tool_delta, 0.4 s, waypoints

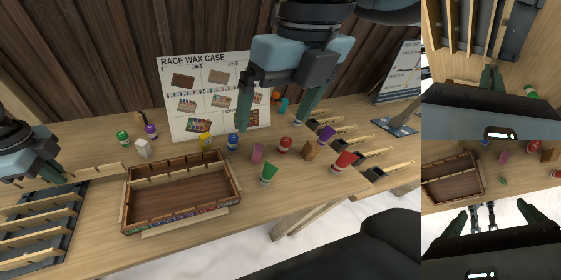R 111 160 214, 0 100 0, 96 0 27, 110. L -370 329 199, 1 100 0, -27 0 96, 5. Base. Head -16 45. Camera 426, 0 71 71, 100 0 0

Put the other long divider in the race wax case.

R500500500 L344453497500500500495 B500500500
